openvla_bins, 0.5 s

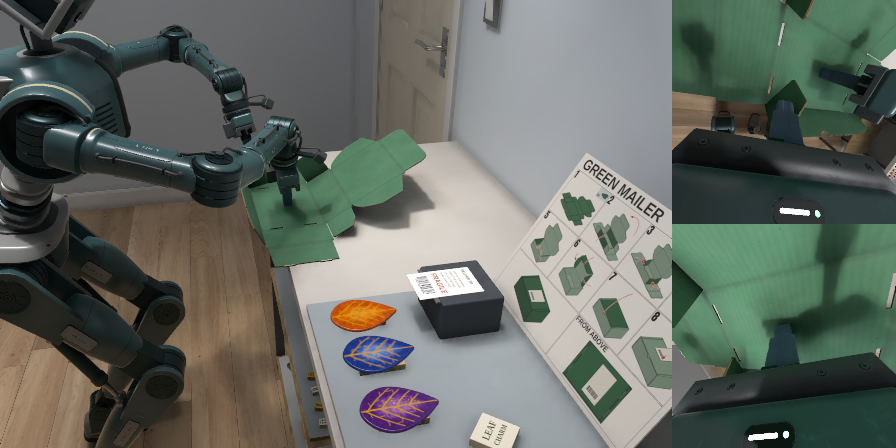R -118 -58 1500, 1 70 71, 27 69 -68, 0. L -206 -153 1550, 29 94 16, 25 9 -96, 0. Base. Camera 1479, 0 -87 -49

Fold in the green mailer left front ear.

128 128 128 128 128 128 0 108 165 99 131 126 144 0 128 128 128
